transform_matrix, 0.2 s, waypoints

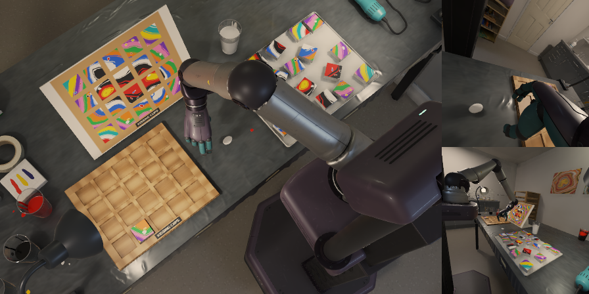R 406 247 74, 0 0 -100, -91 42 0, 58, tips 15 10 124, 23 83 126, 6 84 125, -10 41 66, -21 39 59. Base. Camera -64 463 1448, 29 -17 -94, -51 -86 0
matrix: -0.419 -0.908 0.002 0.406 -0.908 0.419 0.002 0.247 -0.003 -0.001 -1.000 0.074; gripper: 0.058; thumb: 0.015 0.010 0.124; index: 0.023 0.083 0.126; middle: 0.006 0.084 0.125; ring: -0.010 0.041 0.066; little: -0.021 0.039 0.059
base: 0.000 0.000 0.000

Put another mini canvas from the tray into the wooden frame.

matrix: -0.519 -0.855 0.001 0.436 -0.855 0.519 0.001 0.184 -0.001 -0.001 -1.000 0.073; thumb: 0.015 0.009 0.124; index: 0.023 0.083 0.125; ring: -0.010 0.040 0.066
